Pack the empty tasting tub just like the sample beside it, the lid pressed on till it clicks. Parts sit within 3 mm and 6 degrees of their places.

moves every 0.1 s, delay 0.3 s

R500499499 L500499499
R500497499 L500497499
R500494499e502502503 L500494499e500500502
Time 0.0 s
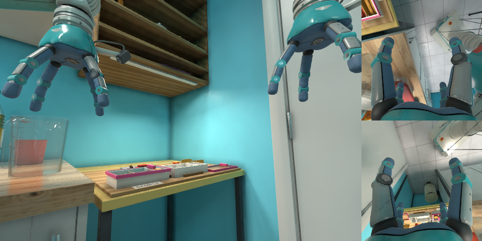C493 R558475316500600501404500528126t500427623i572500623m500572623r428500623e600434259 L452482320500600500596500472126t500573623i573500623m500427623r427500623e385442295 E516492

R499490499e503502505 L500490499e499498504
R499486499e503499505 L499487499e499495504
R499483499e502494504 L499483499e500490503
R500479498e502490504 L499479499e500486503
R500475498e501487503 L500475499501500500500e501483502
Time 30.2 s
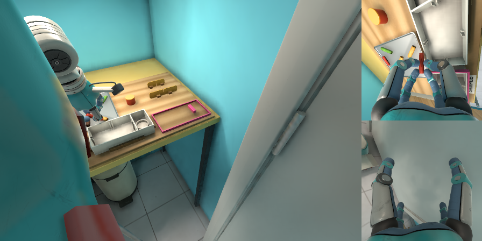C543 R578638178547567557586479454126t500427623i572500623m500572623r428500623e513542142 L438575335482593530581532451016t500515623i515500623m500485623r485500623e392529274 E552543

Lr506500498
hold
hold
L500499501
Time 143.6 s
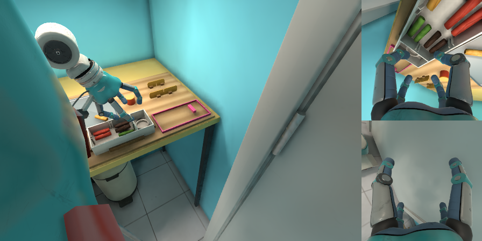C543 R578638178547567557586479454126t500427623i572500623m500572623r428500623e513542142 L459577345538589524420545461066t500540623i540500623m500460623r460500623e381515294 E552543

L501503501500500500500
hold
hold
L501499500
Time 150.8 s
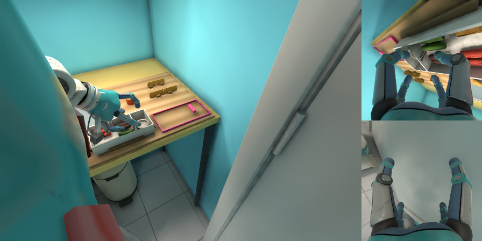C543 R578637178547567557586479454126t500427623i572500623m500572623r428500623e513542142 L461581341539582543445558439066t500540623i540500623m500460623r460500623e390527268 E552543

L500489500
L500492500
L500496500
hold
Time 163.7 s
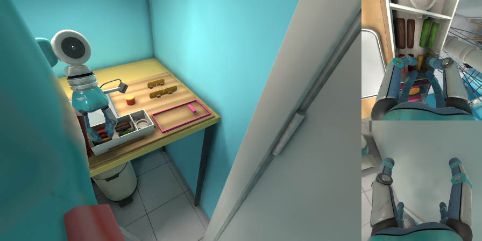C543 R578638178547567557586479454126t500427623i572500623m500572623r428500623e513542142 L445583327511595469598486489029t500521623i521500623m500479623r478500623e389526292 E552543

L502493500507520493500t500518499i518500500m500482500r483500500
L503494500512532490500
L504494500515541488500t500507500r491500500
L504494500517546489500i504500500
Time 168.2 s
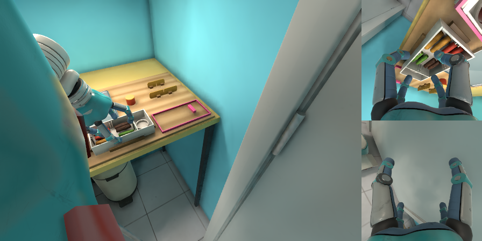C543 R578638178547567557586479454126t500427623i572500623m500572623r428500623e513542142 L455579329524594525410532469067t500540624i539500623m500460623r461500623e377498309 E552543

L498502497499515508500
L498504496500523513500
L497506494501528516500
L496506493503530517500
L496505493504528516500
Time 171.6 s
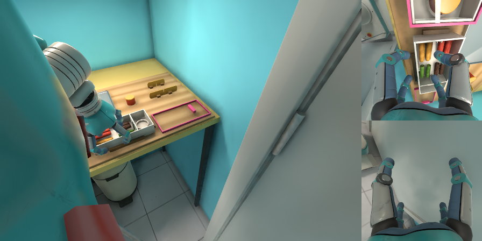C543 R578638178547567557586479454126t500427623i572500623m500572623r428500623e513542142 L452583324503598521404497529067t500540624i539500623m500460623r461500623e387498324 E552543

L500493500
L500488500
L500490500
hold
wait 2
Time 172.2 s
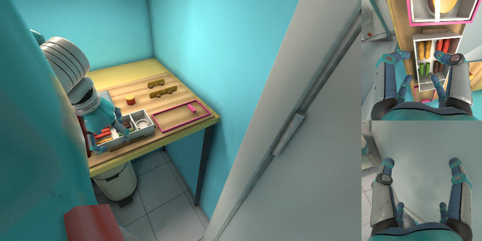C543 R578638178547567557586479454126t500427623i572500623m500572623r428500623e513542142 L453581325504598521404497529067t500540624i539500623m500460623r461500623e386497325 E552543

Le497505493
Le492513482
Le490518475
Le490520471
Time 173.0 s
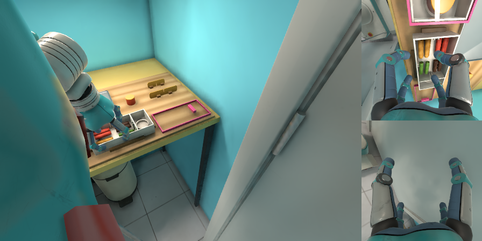C543 R578638178547567557586479454126t500427623i572500623m500572623r428500623e513542142 L453580324503598521404497529067t500540624i539500623m500460623r461500623e383502316 E552543

hold
hold
L501499502t500498499i499500500m500501500r501500500
L504495508497499500500t500490499i491500500m500509500r509500500
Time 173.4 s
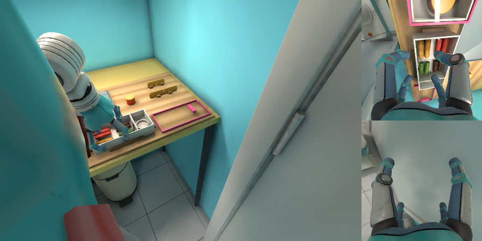C543 R578638178547567557586479454126t500427623i572500623m500572623r428500623e513542142 L453580324503598521404497529067t500540624i539500623m500460623r461500623e381510305 E552543

L509492516493498501500t500488500i488500500m500512500r512500500e510502518
L513489525489498502500t500488500i488500500m500512500r512500500e517503527
L516487529487498502500t500489500i488500500m500512500r512500500
L514487525489498501500t500497499i495500499m500505499r505500499
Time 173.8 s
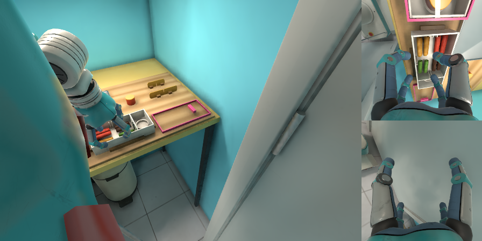C543 R578638178547567557586479454126t500427623i572500623m500572623r428500623e513542142 L454579327503598518404498529057t500535623i535500623m500464623r465500623e382510306 E552543

L510490517493498500500t500490496i485500494m500515494r516500494
L505494509497499500500t500499500i498500500m500502500r502500500
Lt500492498i489500497m500511497r511500496
Lt500502502i503500503m500497503r496500503
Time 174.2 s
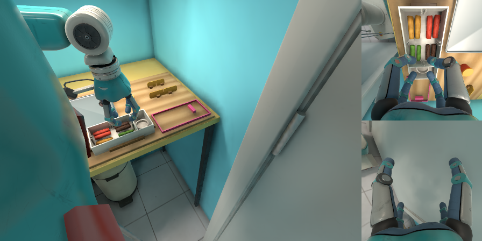C543 R578638178547567557586479454126t500427623i572500623m500572623r428500623e513542142 L459574337500600502403500526035t500524623i524500623m500476623r476500623e389510318 E552543

Lt500496499i493500498m500507498r507500498
Lt500503501i505500502m500495502r495500502
Lt500502501
Lm500495502r494500502
hold
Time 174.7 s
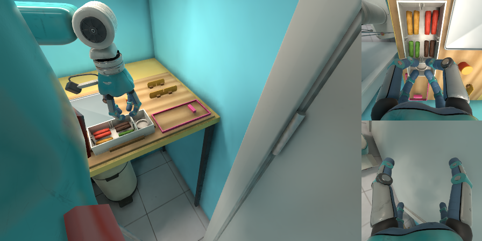C543 R578638178547567557586479454126t500427623i572500623m500572623r428500623e513542142 L460574338500600500403500525023t500519622i517500622m500482622r483500622e391510320 E552543

L501499502t500497501i498500501m500503501r503500501
L505500511t500497499i496500499m500504499r504500499
L509502522t500490495i485500493m500515493r515500493
L515503535t500496499i495500498m500505498r505500498
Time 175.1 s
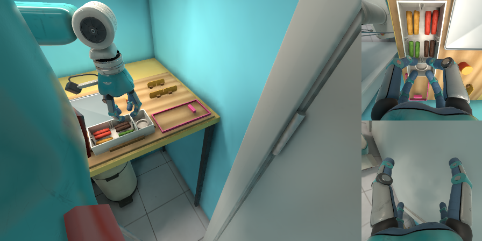C543 R578638178547567557586479454126t500427623i572500623m500572623r428500623e513542142 L460574338500600500403500525028t500521623i520500623m500479623r479500623e391510320 E552543

L519504544t500491496i487500494m500513494r513500494
L522505549t500503502i503500502m500498502r498500502
L522505551t500495497i491500496m500509496r509500496
L522505551t500506503i509500504m500491504r491500504
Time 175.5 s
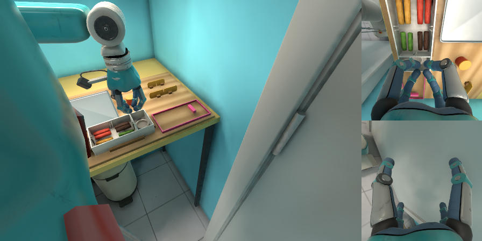C543 R578638178547567557586479454126t500427623i572500623m500572623r428500623e513542142 L464575347500600500403500525011t500514620i511500619m500489619r489500619e396512325 E552543

L521505551i508500504m500492504
L520505547r491500504
L518504542501501499500
L513502531
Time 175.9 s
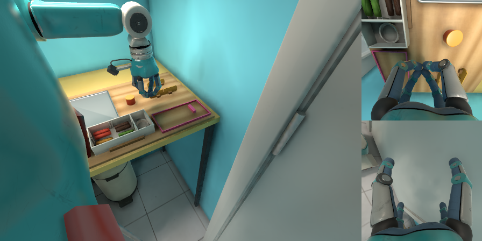C543 R578638178547567557586479454126t500427623i572500623m500572623r428500623e513542142 L473578368500600500403500526007t500512620i508500619m500491619r492500619e410514335 E552543

L508501520501500500500
L504500510
L501500504
hold
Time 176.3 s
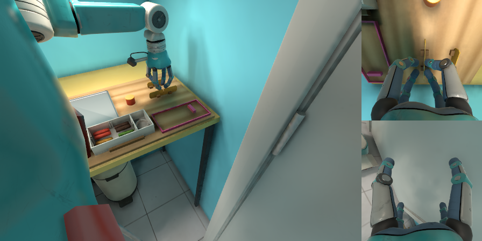C543 R578638178547567557586479454126t500427623i572500623m500572623r428500623e513542142 L480580386500600500404500527020t500517623i517500623m500483623r483500623e424514341 E552543

hold
hold
L499506497
L499512496
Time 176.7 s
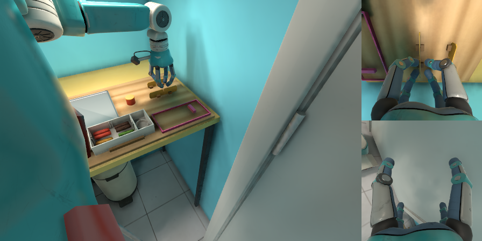C543 R578638178547567557586479454126t500427623i572500623m500572623r428500623e513542142 L482581389500600500404500527021t500517623i517500623m500483623r483500623e427514342 E552543

L499513496
L500509499
L500505500
L500501500
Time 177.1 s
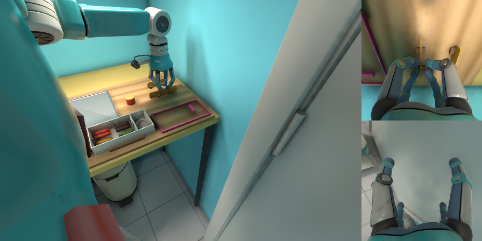C543 R578638178547567557586479454126t500427623i572500623m500572623r428500623e513542142 L481584388500600500404500527021t500517623i517500623m500483623r483500623e428515342 E552543

hold
Lt500497500i496500500m500504500r504500500
Lt500496500i495500500m500505500
Lt500496500m500505500r505500500
Lt500496500i495500500m500506500r505500500
Lt500496500i495500500m500506500r505500500
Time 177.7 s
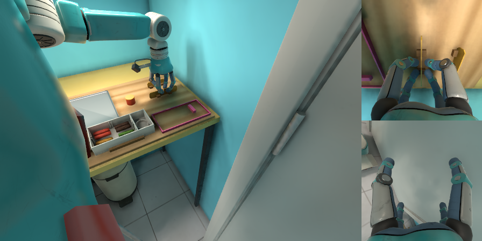C543 R578638178547567557586479454126t500427623i572500623m500572623r428500623e513542142 L482586388500600500404500527020t500517623i516500623m500484623r484500623e428516341 E552543

Lt500496500i495500500m500506499r505500500
Lt500496500i495500500m500506499r505500500
Lt500501500m500501499r500500499
Lt500497498i494500496m500507496r506500496
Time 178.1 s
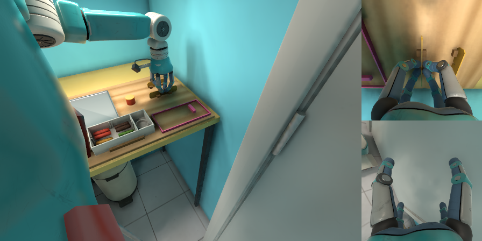C543 R578638178547567557586479454126t500427623i572500623m500572623r428500623e513542142 L482586388500600500404500527008t500511623i511500623m500490624r489500623e428516341 E552543

Lt500494496i490500493m500512493r511500493
Lt500491495i487500491m500515491r514500492
Lm500514492
Li488500493
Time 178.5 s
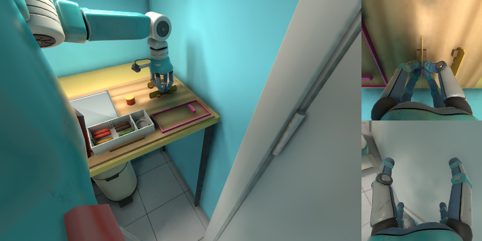C543 R578638178547567557586479454126t500427623i572500623m500572623r428500623e513542142 L482586388500600500404500527004t500510623i508500623m500492623r491500623e428516341 E552543

hold
hold
L500496500
L500493500
L500488500
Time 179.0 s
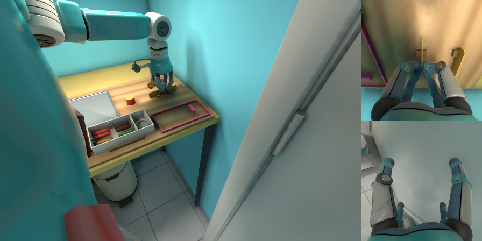C543 R578638178547567557586479454126t500427623i572500623m500572623r428500623e513542142 L482586388500600500404500527002t500508622i507500622m500493623r492500622e428516341 E552543

L498485498
L493486488
L486489475e474501490
L478490461
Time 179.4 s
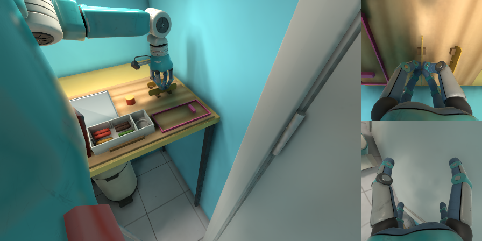C543 R578638178547567557586479454126t500427623i572500623m500572623r428500623e513542142 L482583388500600501404500527002t500508622i507500622m500493623r492500622e427515341 E552543

L472490452
L469491447
L469493445499500500500
L469495443
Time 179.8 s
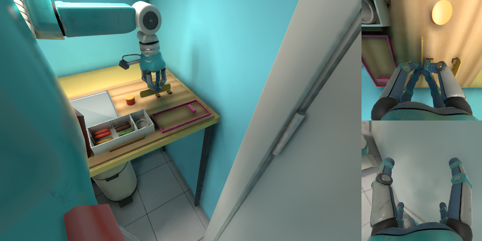C543 R578638178547567557586479454126t500427623i572500623m500572623r428500623e513542142 L474578375500600501404500527002t500508622i507500622m500493623r492500622e416515337 E552543

L469496444e461490469
L470498447e465491468
L474499454
L480501465
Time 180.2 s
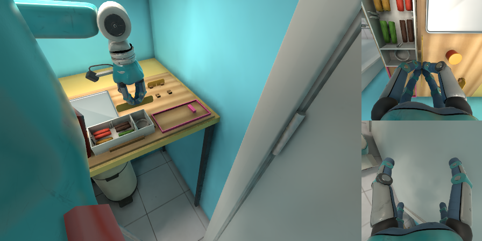C543 R578638178547567557586479454126t500427623i572500623m500572623r428500623e513542142 L461576352500600501404500526002t500508622i507500622m500493623r492500622e397510327 E552543

L487502477
L494501489
L498500496500500501500
hold
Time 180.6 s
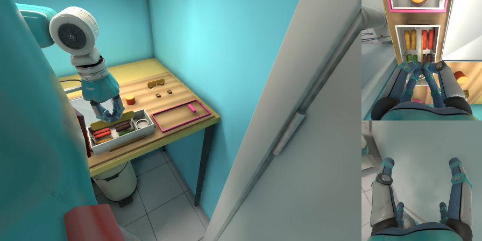C543 R578637178547567557586479454126t500427623i572500623m500572623r428500623e513542142 L451575334501600501403501526002t500508622i507500622m500493623r492500622e384506315 E552543

hold
hold
L500502500500499501500
L500505499501499502500
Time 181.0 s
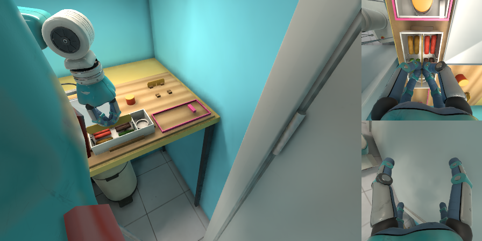C543 R578637178547567557586479454126t500427623i572500623m500572623r428500623e513542142 L450576332500600501403500526002t500508622i507500622m500493623r492500622e382505313 E552543

L500506499
L500507500
L500509500
L500510501
L500511500
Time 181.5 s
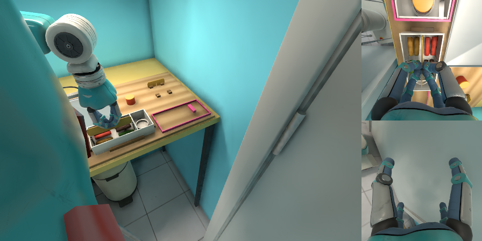C543 R578637178547567557586479454126t500427623i572500623m500572623r428500623e513542142 L450578332498600502403498525002t500508622i507500622m500493623r492500622e383507313 E552543

L499511499
L500507500
Lt500495498i491500495m500510495r509500496
L500500500t500498499i497500498m500504498r503500498
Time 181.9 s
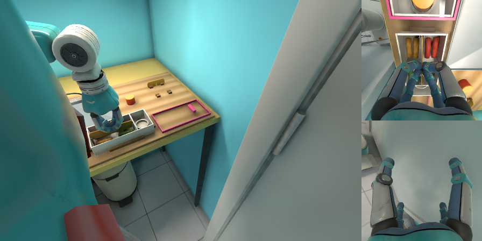C543 R578637178547567557586479454126t500427623i572500623m500572623r428500623e513542142 L450582332498600501403498525002t500508622i507500622m500493623r492500622e384509312 E552543

Lt500501500i501500500m500499500r499500500
Lt500502500i502500500m500498500r498500500
Lt500503500i503500500m500497500r497500500
hold
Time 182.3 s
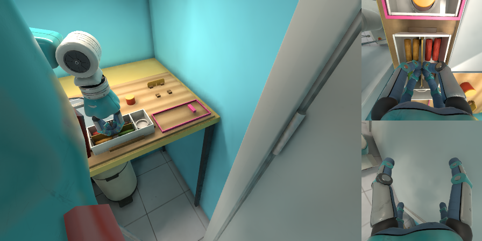C543 R578637178547567557586479454126t500427623i572500623m500572623r428500623e513542142 L450585332498600502403498525003t500509622i508500623m500492623r492500623e385510311 E552543

hold
Lt500500499
Lt500501500i502500500m500497500r498500500
Li502500500
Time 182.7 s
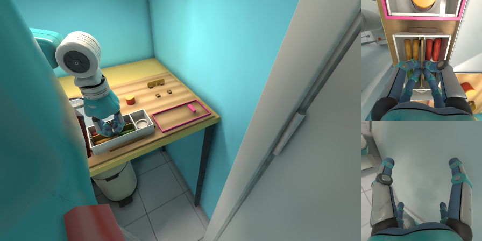C543 R578637178547567557586479454126t500427623i572500623m500572623r428500623e513542142 L450585332498600502403498525009t500512622i511500623m500489623r489500623e385510311 E552543

Lt500502501i502500500
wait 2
L500493500
L501487502t500504501i504500501m500496500r496500501
L504485513
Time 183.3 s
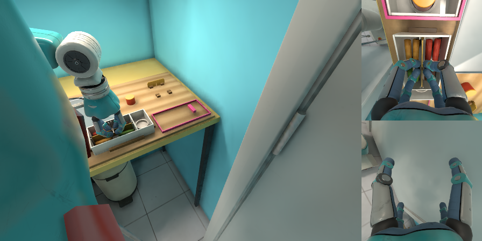C543 R578637178547567557586479454126t500427623i572500623m500572623r428500623e513542142 L450585332498600501403498525013t500513623i513500623m500487623r487500623e385510311 E552543

L508486526t500503500i503500500m500497500
L513486541
L516486552500500499500r499500500e521501526
L518488558
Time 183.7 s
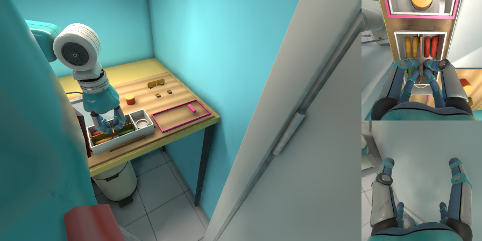C543 R578637178547567557586479454126t500427623i572500623m500572623r428500623e513542142 L451581334498600502403498525019t500516623i516500623m500484623r484500623e385508314 E552543

L519491560
L519494561
L519497560500501499500
L518500560
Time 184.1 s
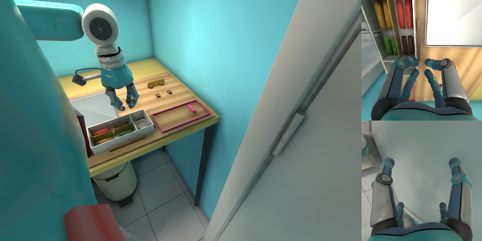C543 R578638178547567557586479454126t500427623i572500623m500572623r428500623e513542142 L457576354499600501403499525021t500517623i517500623m500483623r483500623e393508324 E552543

L518503559500500499500
L516506555
L514508551
L510509537
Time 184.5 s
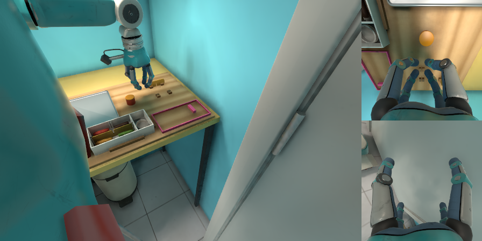C543 R578638178547567557586479454126t500427623i572500623m500572623r428500623e513542142 L465575380500600500404500527021t500517623i517500623m500483623r483500623e409509337 E552543

L506508524
L502505512
L500501504
hold
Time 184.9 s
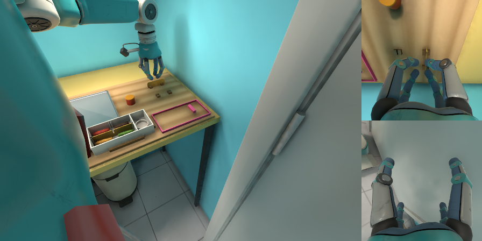C543 R578638178547567557586479454126t500427623i572500623m500572623r428500623e513542142 L471579401500600500404500527021t500517623i517500623m500483623r483500623e428510345 E552543

L500499500
hold
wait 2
L500507499
L500515498
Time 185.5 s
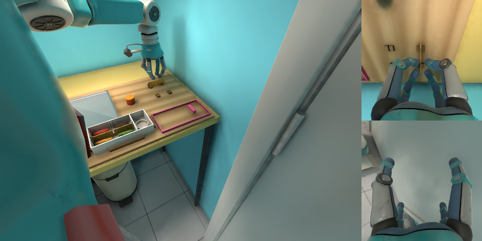C543 R578638178547567557586479454126t500427623i572500623m500572623r428500623e513542142 L472580404500600500404500527021t500517623i517500623m500483623r483500623e432510346 E552543

L501515498
L500510499
L500505500
hold
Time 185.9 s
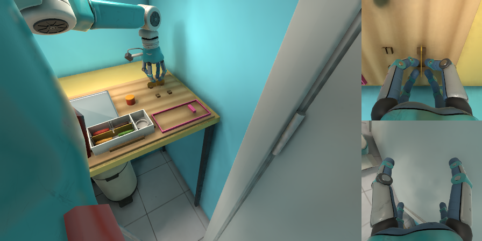C543 R578638178547567557586479454126t500427623i572500623m500572623r428500623e513542142 L472585404500600500404500527021t500517623i517500623m500483623r483500623e433511346 E552543

hold
Lt500496500i496500500m500505500r505500500
Lt500495500i495500500r506500500
Lm500506500
Lt500495500i495500500m500506499r506500499
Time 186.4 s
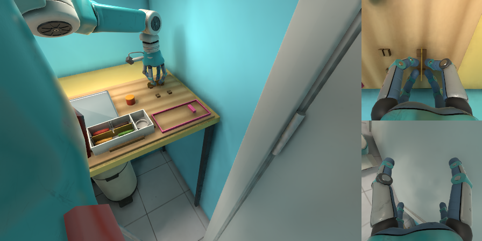C543 R578638178547567557586479454126t500427623i572500623m500572623r428500623e513542142 L473587404500600500404500527021t500517623i517500623m500483623r483500623e435512345 E552543

Lt500495500i495500500m500506500r506500500
Lt500495500i495500500m500505500r506500500
Lt500495500i494500500m500501500r506500500
Lt500499499i497500498m500504498r504500498
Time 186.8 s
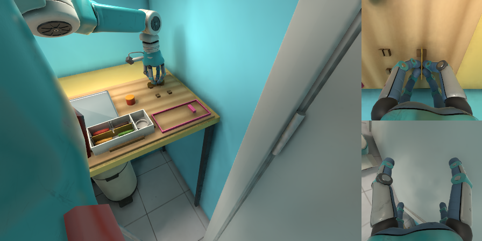C543 R578638178547567557586479454126t500427623i572500623m500572623r428500623e513542142 L473587404500600500404500527008t500511623i512500623m500490623r489500623e435512345 E552543

Lt500496497i492500495m500509495r509500495
Lt500492495i488500492m500514492r513500491
Lt500491495i487500492m500515492r514500491
Lm500514492
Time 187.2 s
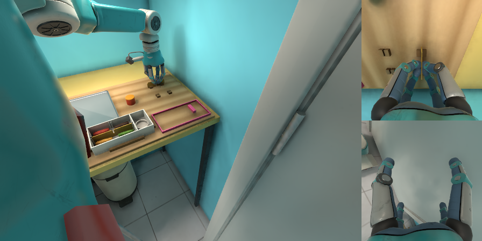C543 R578638178547567557586479454126t500427623i572500623m500572623r428500623e513542142 L473587404500600500404500527005t500509624i509500624m500491624r492500624e435512346 E552543

hold
hold
L500496499
L500493499
L500488500
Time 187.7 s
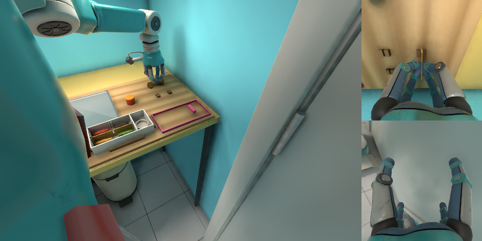C543 R578638178547567557586479454126t500427623i572500623m500572623r428500623e513542142 L473587404500600500404500527002t500508623i508500623m500492623r493500623e435512345 E552543

L499485498500499500500
L496485488500492499500
L491487474499483499500
L487488459499472500500
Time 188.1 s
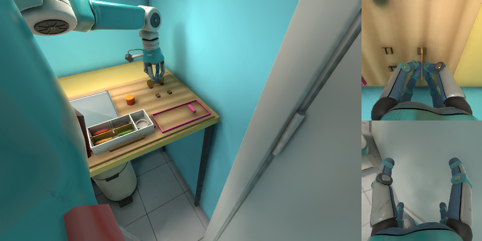C543 R578638178547567557586479454126t500427623i572500623m500572623r428500623e513542142 L473584404500600500404500526002t500508623i508500622m500492623r493500623e434511346 E552543

L483488448499464500500
L482490442499460500500e455511468
L482491441499459500500e460513465
L482493440499458499500e464514461
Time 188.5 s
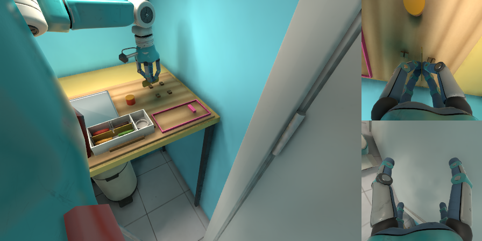C543 R578638178547567557586479454126t500427623i572500623m500572623r428500623e513542142 L469579391500600500400500496002t500508623i508500622m500492623r493500623e421512341 E552543

L482495440499458499500
L482497440499458500500
L482499441499459500500
L482500445499463500500
